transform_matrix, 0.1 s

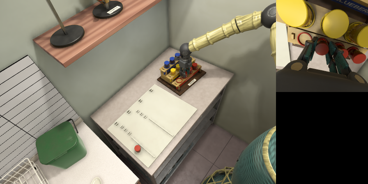R 759 -411 112, 1 -1 -100, -14 -99 1, 36. Base. Camera 274 438 1123, 51 -38 -77, -74 -65 -16
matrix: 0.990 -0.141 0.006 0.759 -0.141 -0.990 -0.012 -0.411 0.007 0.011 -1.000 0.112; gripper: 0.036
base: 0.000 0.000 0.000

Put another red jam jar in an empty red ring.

matrix: 0.990 -0.141 0.007 0.759 -0.141 -0.990 -0.012 -0.410 0.009 0.010 -1.000 0.112; gripper: 0.046
